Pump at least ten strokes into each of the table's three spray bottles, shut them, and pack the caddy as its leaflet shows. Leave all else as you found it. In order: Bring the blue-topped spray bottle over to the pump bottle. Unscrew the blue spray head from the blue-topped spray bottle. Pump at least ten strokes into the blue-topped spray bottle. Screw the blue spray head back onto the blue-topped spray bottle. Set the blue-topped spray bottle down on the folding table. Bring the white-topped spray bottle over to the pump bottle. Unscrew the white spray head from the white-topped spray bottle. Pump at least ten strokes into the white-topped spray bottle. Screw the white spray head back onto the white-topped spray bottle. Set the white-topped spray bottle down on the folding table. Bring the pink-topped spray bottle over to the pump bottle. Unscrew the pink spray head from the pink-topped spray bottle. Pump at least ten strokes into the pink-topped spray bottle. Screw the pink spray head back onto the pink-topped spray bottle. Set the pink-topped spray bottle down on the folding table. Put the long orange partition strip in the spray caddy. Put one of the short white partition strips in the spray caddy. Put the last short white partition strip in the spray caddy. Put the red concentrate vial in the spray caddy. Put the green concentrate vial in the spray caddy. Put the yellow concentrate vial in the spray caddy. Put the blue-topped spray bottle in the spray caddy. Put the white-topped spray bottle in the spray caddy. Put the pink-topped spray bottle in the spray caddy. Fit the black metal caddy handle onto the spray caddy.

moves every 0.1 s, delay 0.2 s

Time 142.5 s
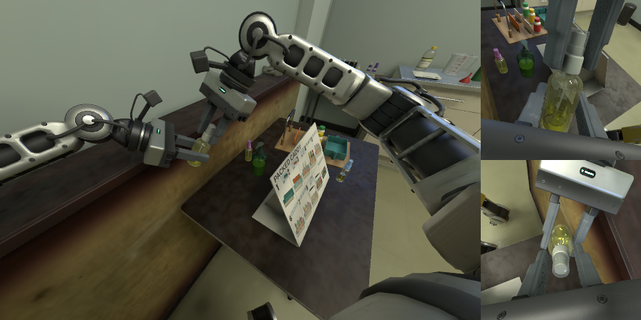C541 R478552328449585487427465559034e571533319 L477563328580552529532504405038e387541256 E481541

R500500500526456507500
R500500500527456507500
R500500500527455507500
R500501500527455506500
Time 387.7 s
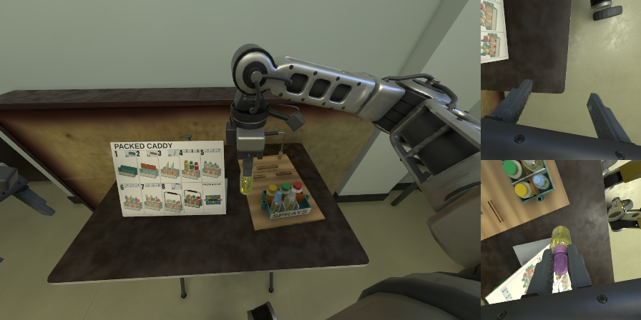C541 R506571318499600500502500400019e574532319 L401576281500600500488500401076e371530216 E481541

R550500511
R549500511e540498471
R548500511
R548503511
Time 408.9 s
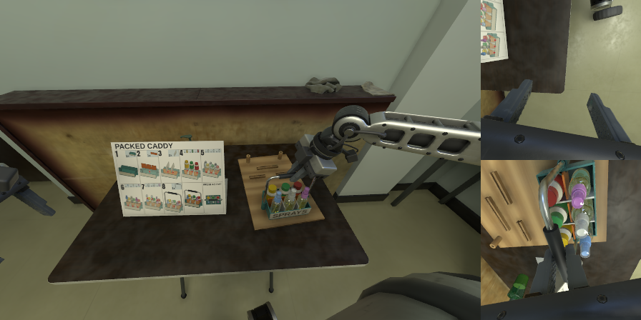C541 R538594333467593517515523404014e616537284 L401576281500600500488500401076e372530216 E481541

hold
hold
hold
hold
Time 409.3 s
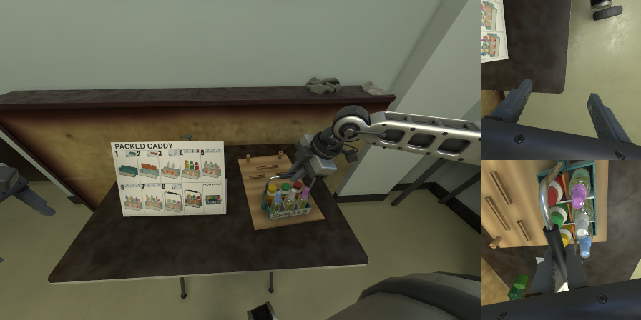C541 R538594333467593517515523404014e616537284 L401576281500600500488500401076e372530216 E481541

hold
hold
hold
hold
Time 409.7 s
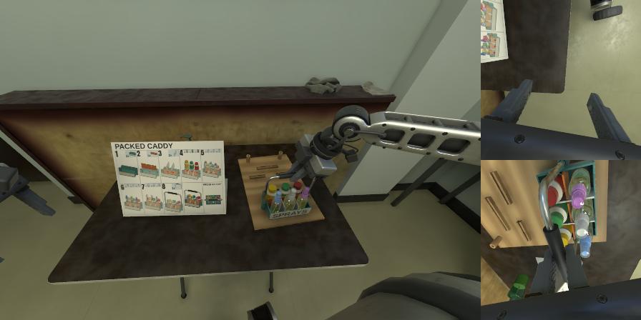C541 R538594333467593517515523404014e616537284 L401576281500600500488500401076e372530216 E481541

hold
hold
hold
hold
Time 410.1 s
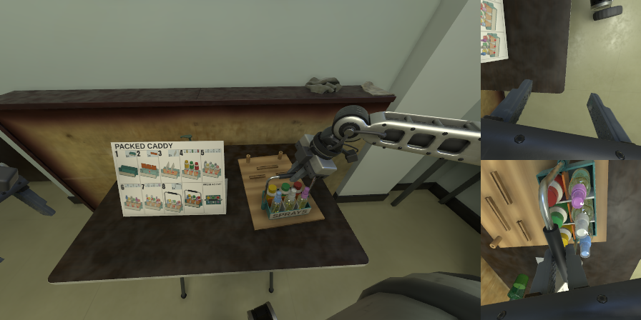C541 R538594333467593517515523404014e616537284 L401576281500600500488500401076e372530216 E481541

hold
hold
hold
hold
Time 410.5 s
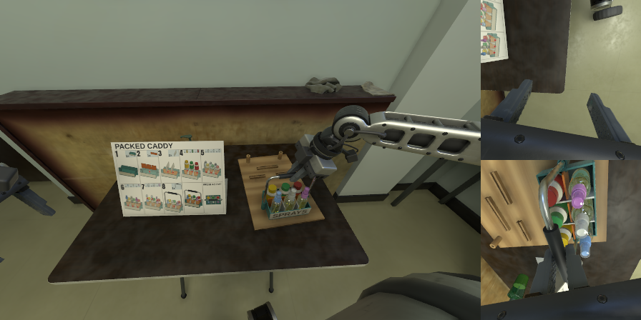C541 R538594333467593517515523404014e616537284 L401576281500600500488500401076e372530216 E481541

hold
hold
hold
hold
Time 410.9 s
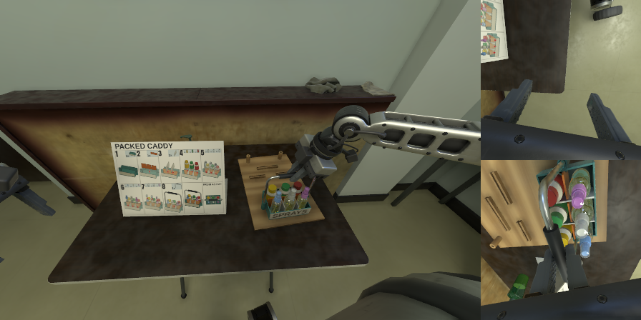C541 R538594333467593517515523404014e616537284 L401576281500600500488500401076e372530216 E481541

hold
hold
hold
hold
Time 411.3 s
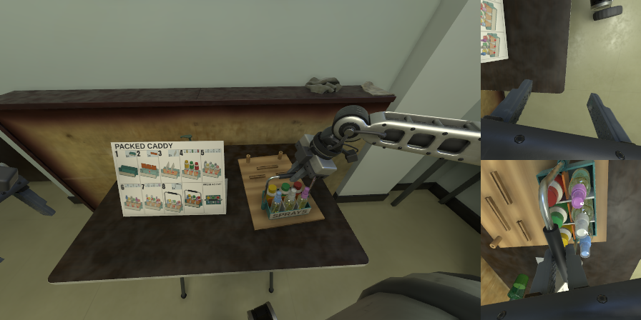C541 R538594333467593517515523404014e616537284 L401576281500600500488500401076e372530216 E481541

R501506500
R501501500
R501497500
R501495500
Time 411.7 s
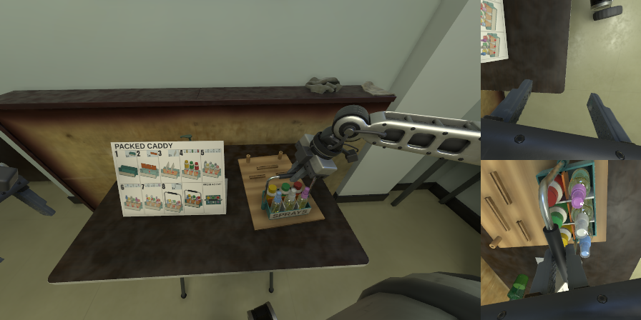C541 R538594333468593517515522404014e616537284 L401576281500600500488500401076e372530216 E481541

R500494500
hold
hold
hold
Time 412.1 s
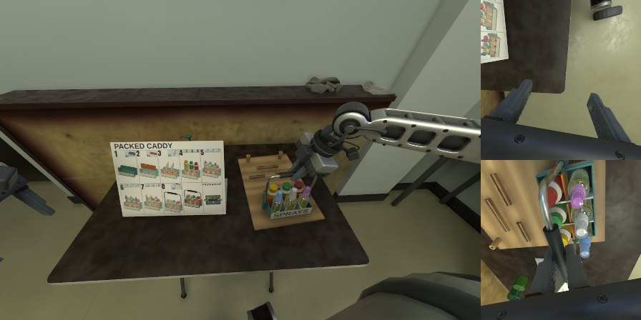C541 R538592333469594516515521403014e616537284 L401576281500600500488500401076e371530216 E481541

hold
hold
hold
hold
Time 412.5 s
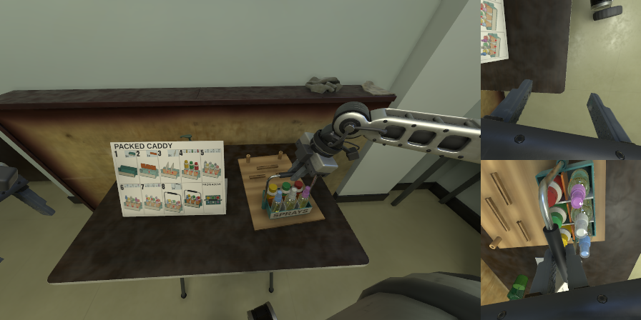C541 R538592333468594516515521403014e616537284 L401576281500600500488500401076e371530216 E481541

R500502500
R500505500
hold
R500501500
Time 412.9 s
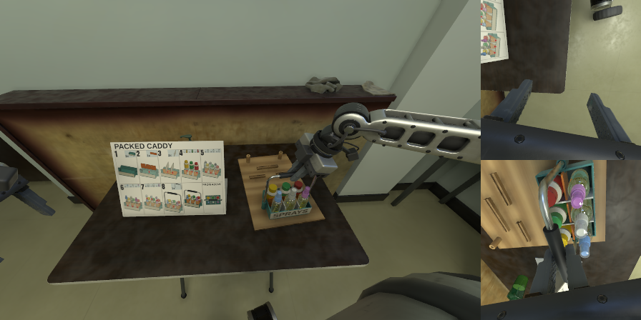C541 R538593333468594516515521403014e616537284 L401576281500600500488500401076e371530216 E481541

hold
hold
hold
hold
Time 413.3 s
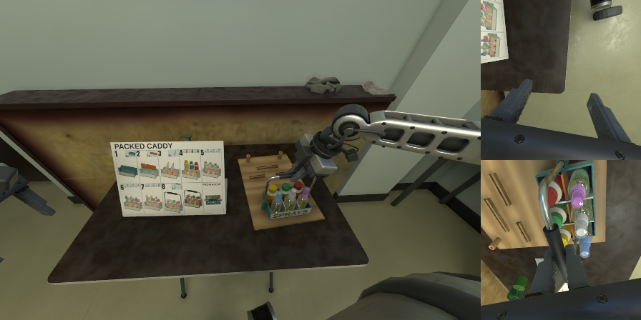C541 R538594333468593516515522404014e616537284 L401576281500600500488500401076e371530216 E481541

hold
hold
hold
R500501500
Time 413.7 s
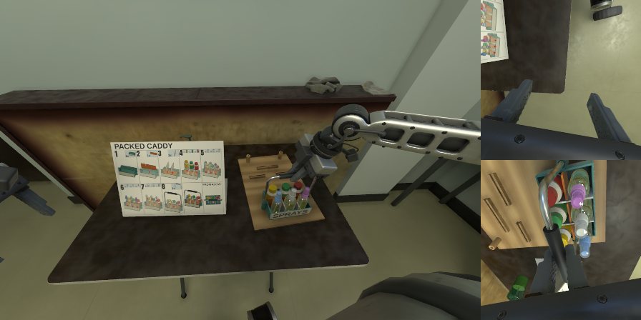C541 R538594333468593516515522404014e616537284 L401576281500600500488500401076e371530216 E481541

hold
hold
hold
hold
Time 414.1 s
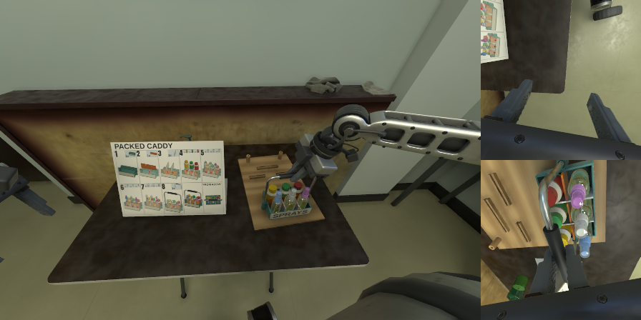C541 R538594333468593516515522404014e616537284 L401576281500600500488500401076e371530216 E481541

hold
hold
hold
hold
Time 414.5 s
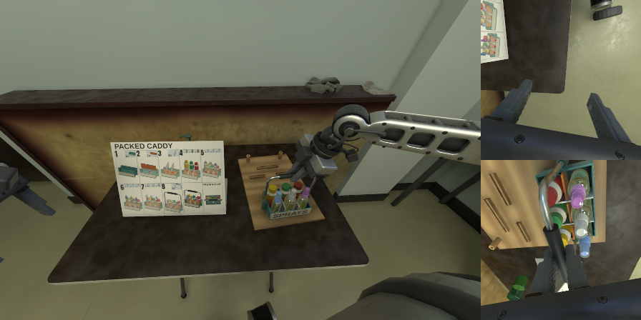C541 R538594333468593516515522404014e616537284 L401576281500600500488500401076e371530216 E481541

hold
hold
hold
hold
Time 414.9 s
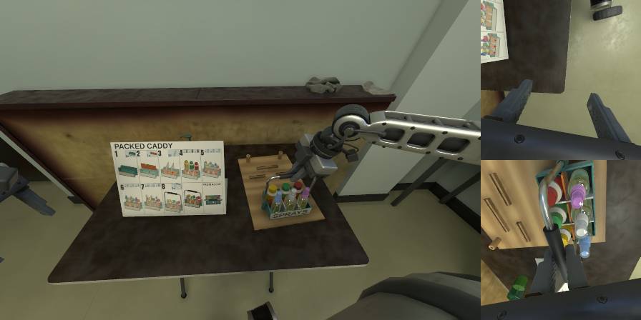C541 R539594333468593516515522404014e616537284 L401576281500600500488500401076e371530216 E481541

hold
hold
hold
hold
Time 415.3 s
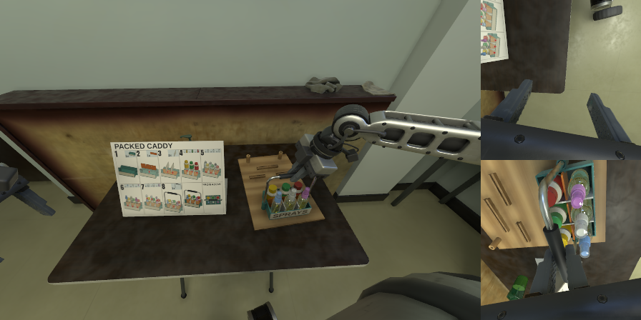C541 R539594333468593516515522404014e616537284 L401576281500600500488500401076e371530216 E481541

hold
hold
hold
hold
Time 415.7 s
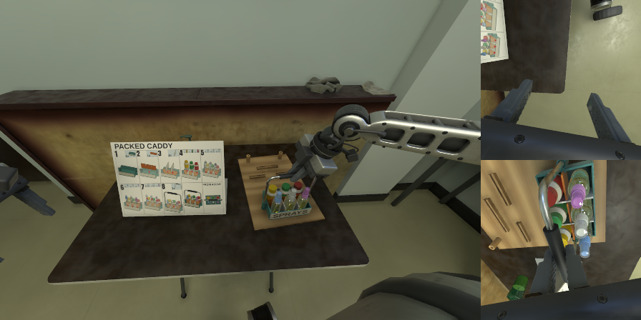C541 R539594333468593516515522404014e616537284 L401576281500600500488500401076e371530216 E481541

hold
hold
hold
hold
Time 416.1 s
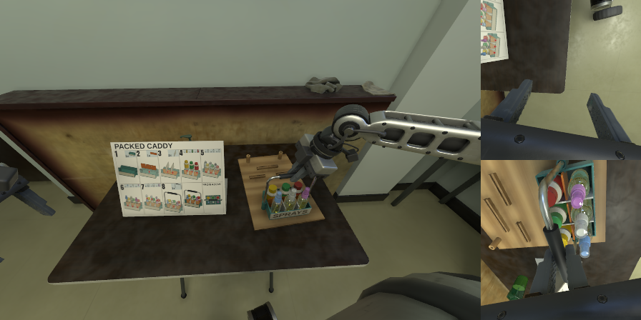C541 R539594333468593516515522404014e616537284 L401576281500600500488500401076e371530216 E481541

R500501500500500500531
hold
hold
hold
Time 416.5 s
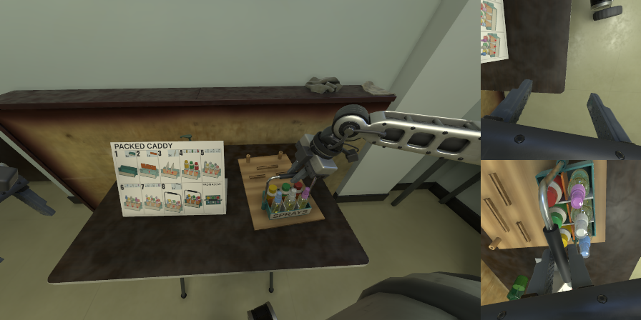C541 R539594333468593516515522404035e616537284 L401576281500600500488500401076e372530216 E481541

hold
hold
hold
hold
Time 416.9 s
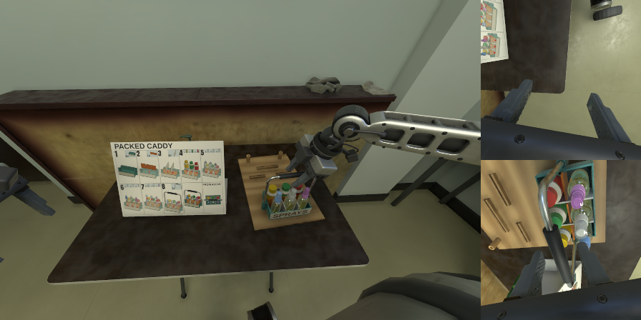C541 R539594333468593516515522404045e616537284 L401576281500600500488500401076e371530216 E481541

hold
hold
hold
hold
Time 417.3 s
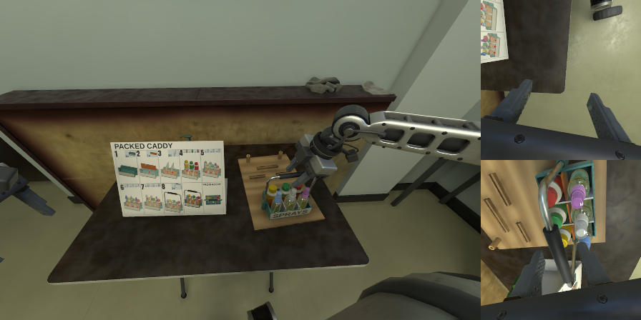C541 R539594333468593516515522404045e616537284 L401576281500600500488500401076e371530216 E481541

hold
hold
hold
hold
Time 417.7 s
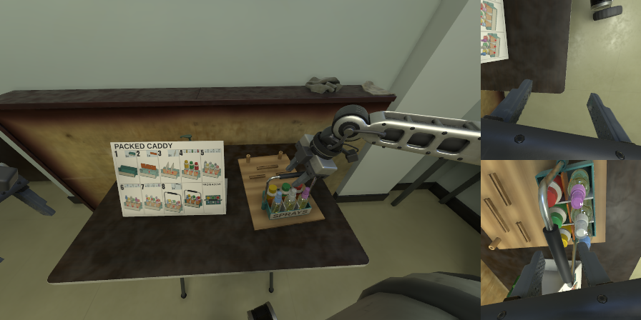C541 R538594333468593516515522404045e616537284 L401576281500600500488500401076e371530216 E481541

hold
hold
R503491498500500500535
R507480496
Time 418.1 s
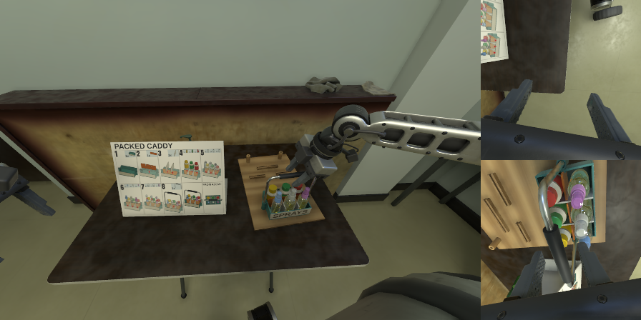C541 R538594333468593516515522404045e616537284 L401576281500600500488500401076e371530216 E481541

R511472489499500497500
R513469481497499494500
R514468475496500492500
R514470473495500491500
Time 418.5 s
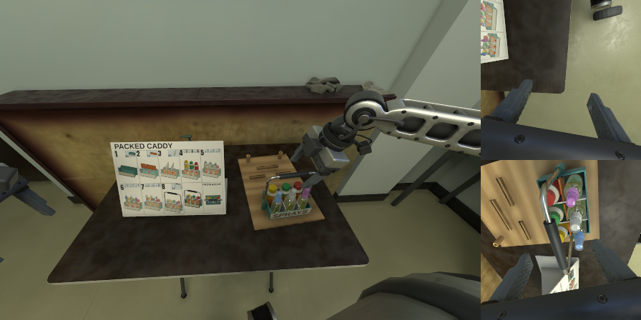C541 R542584329471594515516520403080e618535281 L401576281500600500488500401076e371530216 E481541

R512476476496500492500
R509483482497500494500
R505491490
R502497497
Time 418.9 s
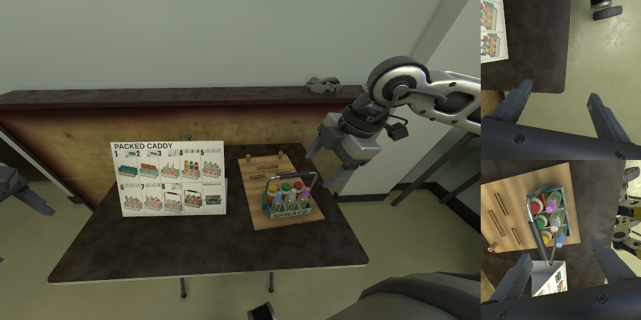C541 R548573319482598510518513403080e619533278 L401576281500600500488500401076e372530216 E481541

R500500500499500500500
hold
hold
hold
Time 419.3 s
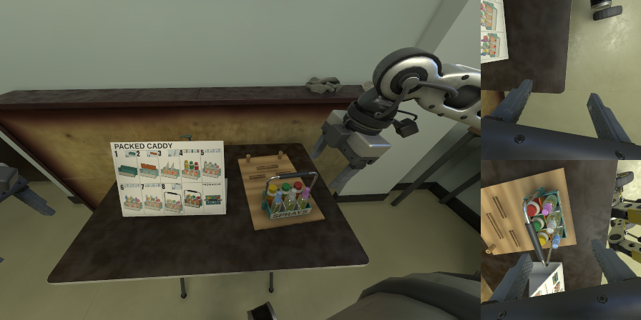C541 R548571317484598509518512402080e619533278 L401576281500600500488500401076e371530216 E481541

hold
hold
hold
hold
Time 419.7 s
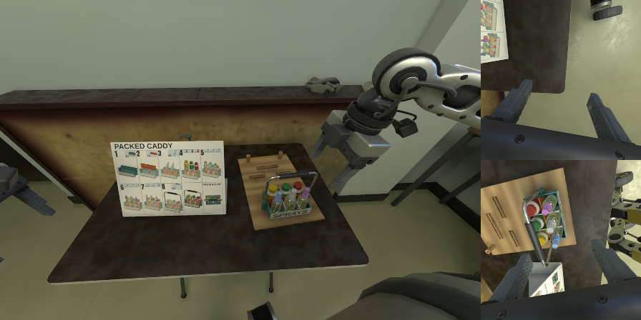C541 R548571317484598508518511402080e619533278 L401576281500600500488500401076e371530216 E481541

hold
hold
hold
hold
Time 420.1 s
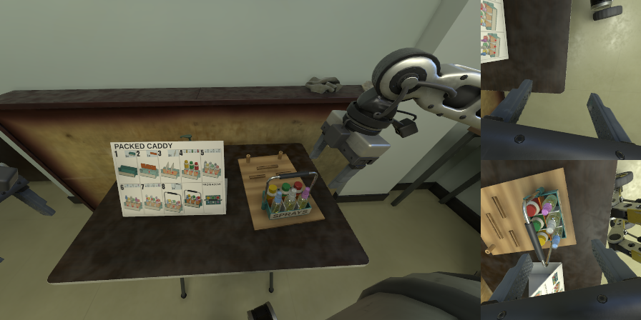C541 R548571317484598508518511402080e619533278 L401576281500600500488500401076e371530216 E481541

hold
hold
hold
hold
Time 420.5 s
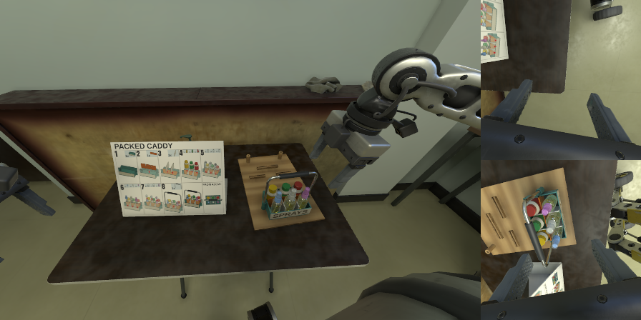C541 R548571317484598508518511402080e619533278 L401576281500600500488500401076e371530216 E481541

hold
hold
hold
hold
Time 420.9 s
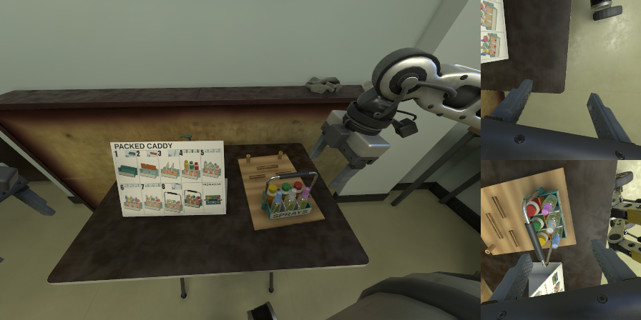C541 R548571317484598508518511402080e619533278 L401576281500600500488500401076e371530216 E481541

hold
hold
hold
hold
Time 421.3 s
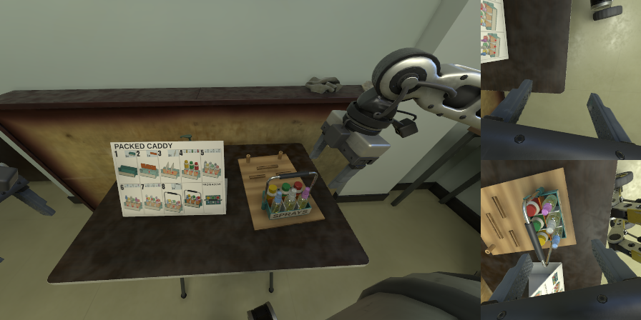C541 R548571317484598508518511402080e619533278 L401576281500600500488500401076e371530216 E481541

hold
hold
hold
hold
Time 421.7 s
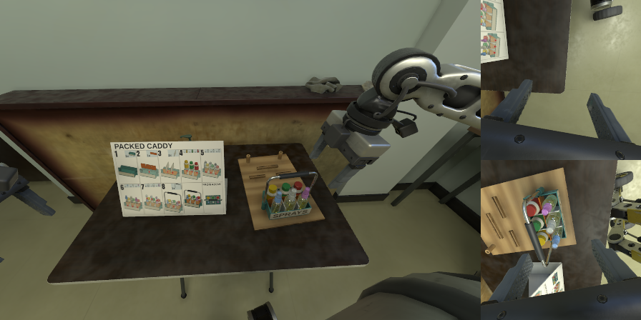C541 R548571317484598508518511402080e619533278 L401576281500600500488500401076e371530216 E481541

hold
hold
hold
hold
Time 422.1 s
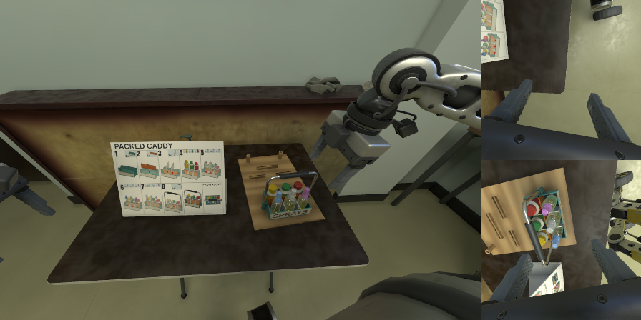C541 R548571317484598508518511402080e619533278 L401576281500600500488500401076e371530216 E481541

hold
hold
hold
hold
